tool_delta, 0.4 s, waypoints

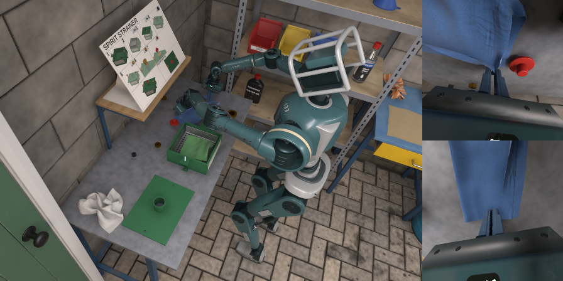R 97 1213 1334, -9 99 -8, -90 -4 44, 3. L -77 1193 1186, -36 88 30, -63 0 -78, 8. Base. Camera 1228, 7 76 64, 100 -9 0

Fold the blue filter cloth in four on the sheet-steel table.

R500500503500500500504 L497503490500500500492
